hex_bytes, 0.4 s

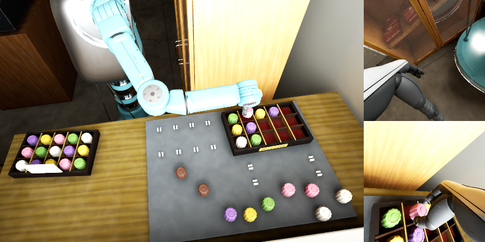R 214 728 569, 0 100 0, 61 1 79, 19, tips 15 22 124, 15 69 125, 7 44 67. L -454 1149 1262, -33 94 -11, -89 -34 -30, 96, tips 15 12 123, 21 -106 124, 4 -106 125. Base. Camera 1642, -5 81 58, 100 6 0

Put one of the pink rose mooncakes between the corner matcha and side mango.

8148428147F87FE7DCF44800800800800800800800800800800800800800800800000800800800800800800800800800800800800
